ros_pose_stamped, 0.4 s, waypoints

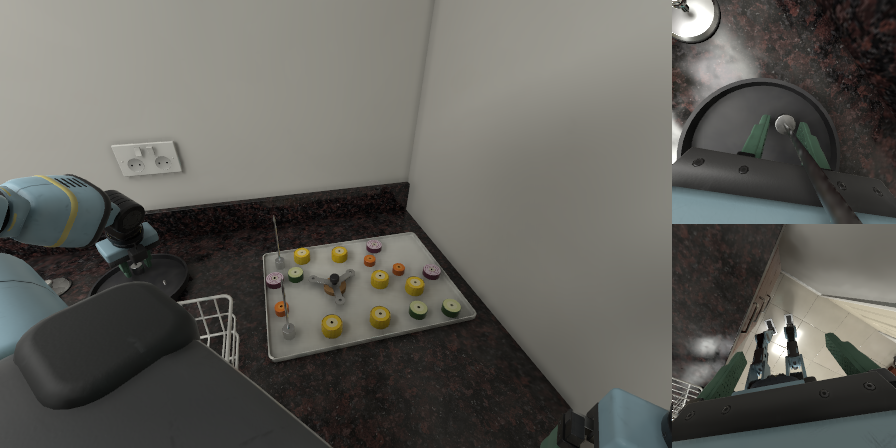R 278 -111 201, 0 0 -100, 0 -100 0, 110. L 257 795 34, 2 35 -94, 100 -5 0, 38. Base. Head 35 34. Camera 77 51 554, 68 47 -56, 57 -82 0
right_pose: {position: {x: 0.2777, y: -0.1113, z: 0.2012}, orientation: {x: -1.000, y: 0.000, z: 0.000, w: 0.000}}
right_gripper: {position: 0.1100}
left_pose: {position: {x: 0.2566, y: 0.7948, z: 0.0337}, orientation: {x: -0.712, y: -0.679, z: -0.130, w: 0.122}}
left_gripper: {position: 0.0384}
base: {forward: 0.0000, left: 0.0000, turn_left: 0.000}
head: {pan: 0.609, tilt: 0.595}

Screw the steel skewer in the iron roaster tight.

left_pose: {position: {x: 0.2539, y: 0.7954, z: 0.0336}, orientation: {x: -0.712, y: -0.679, z: -0.130, w: 0.122}}
left_gripper: {position: 0.0028}
base: {forward: 0.0001, left: -0.0001, turn_left: 0.000}
head: {pan: 0.608, tilt: 0.595}
